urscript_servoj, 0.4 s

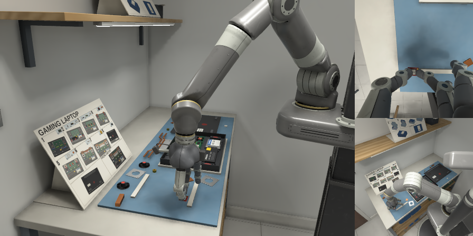R joints -65 45 -15 104 10 39 106, 384 438 73, 0 1 -100, 21 -98 -1, 7, tips 0 -15 176, 30 98 175, 0 15 178, -30 95 176. Torso joints 873. Base. Camera 40 1160 593, 43 -84 -32, -89 -46 2
servoj([-1.1374, 0.7844, -0.2614, 1.8079, 0.1737, 0.6794, 1.8446])
rq_move(244)
set_thumb([0.000, -0.015, 0.176])
set_index([0.030, 0.098, 0.175])
set_middle([0.000, 0.015, 0.178])
set_ring([-0.030, 0.095, 0.176])
set_torso([0.873])
set_base([0.000, 0.000, 0.0000])

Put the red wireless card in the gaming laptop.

servoj([-0.9732, 0.6845, -0.2566, 1.9807, 0.1803, 0.6035, 1.6789])
rq_move(255)
set_thumb([0.000, -0.007, 0.173])
set_middle([0.000, 0.000, 0.173])
set_ring([-0.030, 0.095, 0.177])
set_base([0.000, 0.000, 0.0002])
